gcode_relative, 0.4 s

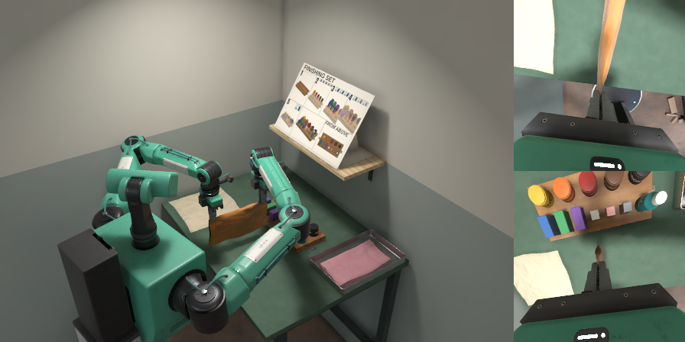R 651 109 181, 0 1 -100, -26 -97 -1, 3. L 434 165 183, 0 0 -100, -26 -97 0, 3. Base. Camera -459 -986 1321, 59 60 -54, 71 -71 -1

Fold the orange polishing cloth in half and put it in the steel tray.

T1 G91 G1 X0.0 Y0.0 Z0.0 A0.0 B0.0 C0.0 S5.4
T2 G91 G1 X0.0 Y0.0 Z0.0 A0.0 B0.0 C0.0 S5.6
